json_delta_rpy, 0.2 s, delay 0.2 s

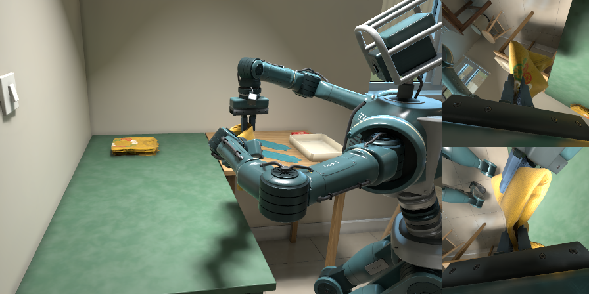R 443 80 276, -2 1 -100, 74 67 -1, 10. L 393 132 215, -9 -85 -52, 90 16 -41, 8. Base. Camera 13 1096 616, 43 -84 -33, -88 -47 3

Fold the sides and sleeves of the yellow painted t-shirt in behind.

{"right": {"position": {"x": 0.9, "y": -2.0, "z": -0.3}, "rotation": {"roll": 2.2, "pitch": 1.9, "yaw": -2.1}, "grip": 0.06}, "left": {"position": {"x": 0.1, "y": 2.0, "z": 4.1}, "rotation": {"roll": 3.1, "pitch": 0.9, "yaw": -1.1}, "grip": 0.05}}
